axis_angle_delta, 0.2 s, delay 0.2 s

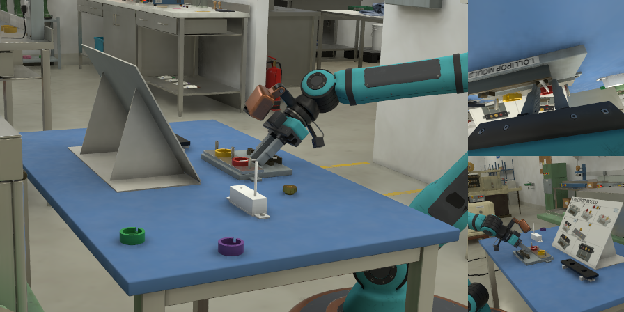R 363 -92 31, 73 7 -68, -9 100 0, 24. Camera 1091 1527 476, -37 -90 -24, -93 37 3

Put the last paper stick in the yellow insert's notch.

position: -0.5 0.5 2.0; rotation: 0.05 0.94 -0.32 1.5
